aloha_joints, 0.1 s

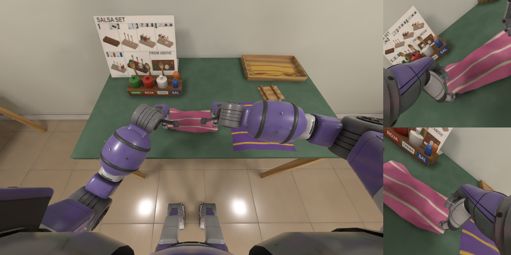R joints 68 43 -85 114 16 -72 81, 452 -105 43, 3 0 -100, 100 1 3, 40, tips 15 19 124, 21 74 126, 4 73 126, -13 74 122. L joints 23 19 -27 116 -1 -79 33, 441 118 43, 4 0 -100, -100 -1 -4, 38, tips 15 -20 125, 21 -73 125, 4 -73 125, -12 -74 122. Torso joints 496. Base. Head 0 60. Camera 116 0 552, 50 0 -87, 0 -100 0
[0.402, 0.324, -0.467, 2.032, -0.014, -1.384, 0.569, 0.40, 0.015, -0.020, 0.125, 0.021, -0.073, 0.125, 0.004, -0.073, 0.125, -0.012, -0.074, 0.122, 1.188, 0.745, -1.486, 1.986, 0.286, -1.265, 1.413, 0.41, 0.015, 0.019, 0.124, 0.021, 0.074, 0.126, 0.004, 0.073, 0.126, -0.013, 0.074, 0.122, 0.496, 0.000, 0.000, 0.000, 0.000, 1.048]

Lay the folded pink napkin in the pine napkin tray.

[0.347, 0.335, -0.476, 2.078, -0.072, -1.333, 0.594, 0.36, 0.015, -0.023, 0.124, 0.021, -0.071, 0.125, 0.004, -0.072, 0.125, -0.013, -0.073, 0.122, 1.163, 0.761, -1.526, 2.057, 0.173, -1.301, 1.486, 0.33, 0.015, 0.026, 0.123, 0.021, 0.069, 0.125, 0.004, 0.070, 0.125, -0.013, 0.072, 0.122, 0.495, 0.000, 0.000, 0.000, 0.000, 1.048]
